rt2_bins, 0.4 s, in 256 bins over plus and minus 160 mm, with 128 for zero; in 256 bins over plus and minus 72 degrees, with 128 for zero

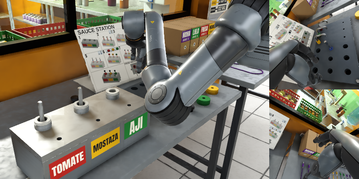R 432 -396 466, -1 0 -100, 90 -43 -1, 96, tips 17 -13 122, 29 106 123, 6 107 125, -18 107 121. L 481 81 169, 1 2 -100, -43 90 1, 28, tips 16 -24 124, 26 -69 125, 6 -69 125, -13 -40 67. Base. Camera -67 907 543, 51 -74 -43, -82 -58 3

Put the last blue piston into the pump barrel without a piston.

0 128 128 128 128 128 128 0 128 128 128 128 128 128 128 128 128 128 128 128 130 53 109 127 129 114 180 128 128 128 128 128 128 128 128 128 128 128 128 128 128 128
